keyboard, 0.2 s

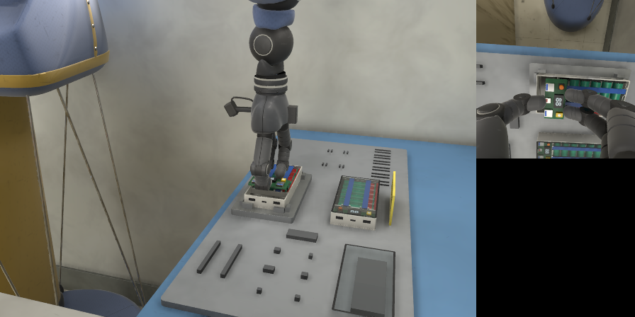R 61 370 840, 2 100 0, 30 -1 95, 28, tips 0 -27 159, 15 24 160, -15 24 160. Base. Camera 433, 0 36 93, 100 0 0

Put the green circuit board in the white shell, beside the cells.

> a1 f3 s7 i1 l1 x15
